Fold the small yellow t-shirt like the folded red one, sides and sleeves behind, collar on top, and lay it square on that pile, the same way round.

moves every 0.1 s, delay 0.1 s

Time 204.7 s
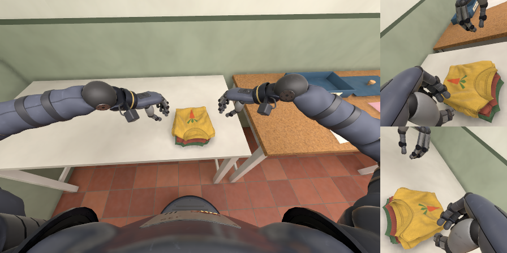C555 R538600337479598507423479560010t515533623i521558625m504559625r488561622l472562609e630573274 L474600332520598509431521430014t516469624i521441625m504439625r487440621l472438609e376557278 E500554

R508516502504488507500t501511497i500495498m500497499 L493516500504512493500t500490498i500505499m500502499
R507517502504488507500t499501500i500502500m500501500 L494517500504513493500t499500500i499500500m500501500
R506517502503487506500t500499501i500502501m500500501 L495517501504512494500t500496499i500502499m500502500
R505518502503487506500t499494503i500505502m500502501 L495518501505512494500t500504502i500496501m500500501
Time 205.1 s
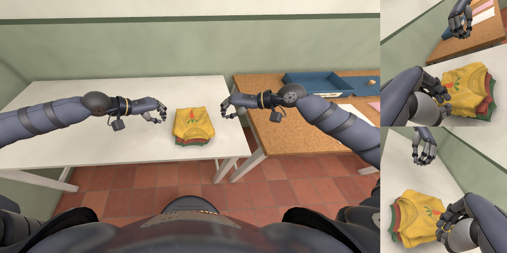C555 R541607338467594507416468544003t516539622i521556624m504558625r488561622l472562609e632576269 L472607332531594510422532446006t515463623i521443625m504441625r487440621l472438609e372560271 E500554

R505519502504487507500t500497501 L495519501505513494500
R504520501504487507500e494515500 L496520501505513494500t500503501i500497501
R504520501504487506500e492515503 L497520500504512494500
R503521502504487506500e489518505 L498521500504512494500
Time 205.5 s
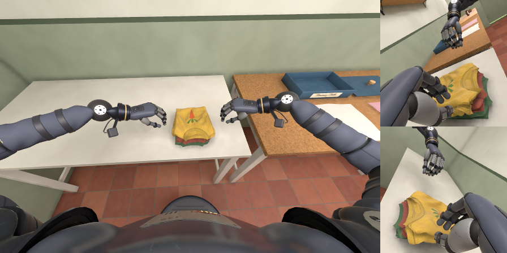C555 R543615338457590504413457525010t515534624i521559626m504559625r488561622l472562609e630583268 L470615333541590510417542463010t515466624i521440625m504441626r487440621l472438609e372566269 E500554

R502522501503487507500e487520506 L498521500505513493500
R502522501503487507500 L498522501505513493500
R502522501504488506500 L499522501505512494500
R501523501503489506500 L500523501504511494500
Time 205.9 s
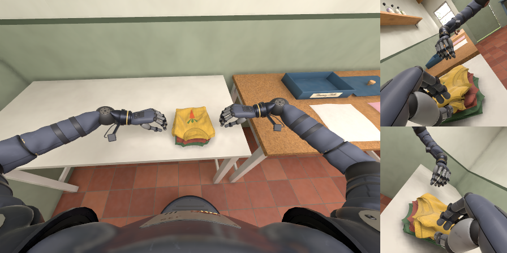C555 R544624339447585499415447505010t515534624i521559626m504559625r488561622l472562609e624591270 L470625333552585507417552482010t515466624i521440625m504441626r487440621l472438609e375577269 E500554

R500525501503490505500 L500525500503510495500e511519506
R498528500 L502528500502506498500e511515507
R496529499 L504529501e510514505
R496522499 L504523499
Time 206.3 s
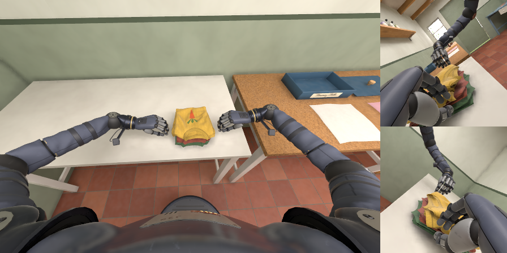C555 R543636338442582496419442494010t515534624i521559626m504559625r488561622l472562609e617598273 L470636333557582504418557494010t515466624i521440625m504441626r487440621l472438609e380586271 E500554

R497513500500500500500 L503513499
R496506500 L504506500
R493502499 L507502501
R491500499 L509500501
